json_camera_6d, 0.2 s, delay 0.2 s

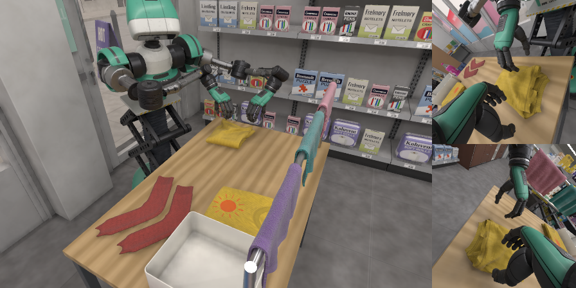R 38 -151 1272, 2 84 54, 79 32 -53, 56, tips 15 11 124, 21 82 125, 4 83 125, -13 83 122, -27 85 109. L 193 -132 1232, 2 83 55, 88 -28 39, 53, tips 15 -13 124, 21 -81 125, 4 -82 125, -12 -82 121, -28 -84 109. Base. Camera 666, -2 -84 -55
{"right": {"position": [0.038, -0.151, 1.272], "rotation": [0.617, -0.442, 0.651, 0.787, 0.320, -0.528], "gripper": 0.056, "thumb": [0.015, 0.011, 0.124], "index": [0.021, 0.082, 0.125], "middle": [0.004, 0.083, 0.125], "ring": [-0.013, 0.083, 0.122], "little": [-0.027, 0.085, 0.109]}, "left": {"position": [0.193, -0.132, 1.232], "rotation": [-0.477, -0.481, 0.736, 0.879, -0.276, 0.389], "gripper": 0.053, "thumb": [0.015, -0.013, 0.124], "index": [0.021, -0.081, 0.125], "middle": [0.004, -0.082, 0.125], "ring": [-0.012, -0.082, 0.121], "little": [-0.028, -0.084, 0.109]}, "base": [0.000, 0.000, 0.000]}

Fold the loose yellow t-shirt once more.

{"right": {"position": [0.044, -0.149, 1.293], "rotation": [0.810, -0.331, 0.484, 0.586, 0.433, -0.684], "gripper": 0.054, "thumb": [0.015, 0.011, 0.124], "index": [0.021, 0.082, 0.125], "middle": [0.004, 0.082, 0.125], "ring": [-0.013, 0.082, 0.122], "little": [-0.027, 0.084, 0.109]}, "left": {"position": [0.183, -0.132, 1.257], "rotation": [-0.551, -0.455, 0.700, 0.834, -0.312, 0.455], "gripper": 0.053, "thumb": [0.015, -0.013, 0.124], "index": [0.021, -0.081, 0.126], "middle": [0.004, -0.082, 0.125], "ring": [-0.012, -0.082, 0.121], "little": [-0.028, -0.083, 0.109]}, "base": [0.000, 0.000, 0.000]}
